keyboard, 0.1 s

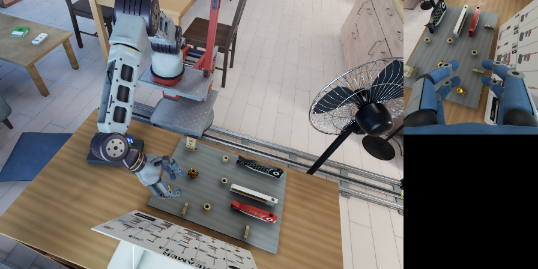R -22 698 350, 68 74 -2, -4 1 -100, 41, tips 19 -29 146, 18 29 146, -18 29 147, -18 -29 146. Base. Camera 854, 7 78 62, 100 -9 0

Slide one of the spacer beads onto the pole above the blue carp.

> d21 f13 s4 l3 x1
